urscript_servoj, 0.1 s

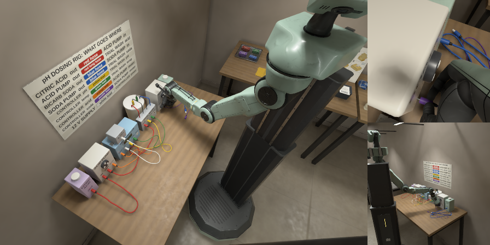R joints 84 31 54 -7 -67 80, 160 -663 903, 50 -9 -86, -81 -40 -43, 0, tips 22 43 128, 25 67 130, 8 54 76, -13 51 68. Torso joints 830. Base. Camera 629 222 1976, -37 -50 -78, -82 57 3
servoj([1.4697, 0.5382, 0.9415, -0.1267, -1.1675, 1.4049])
rq_move(255)
set_thumb([0.022, 0.043, 0.128])
set_index([0.025, 0.067, 0.130])
set_middle([0.008, 0.054, 0.076])
set_ring([-0.013, 0.051, 0.068])
set_torso([0.830])
set_base([0.000, 0.000, 0.0000])

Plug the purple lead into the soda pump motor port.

servoj([1.4642, 0.5408, 0.9300, -0.1292, -1.1311, 1.4349])
set_thumb([0.026, 0.061, 0.119])
set_index([0.029, 0.049, 0.119])
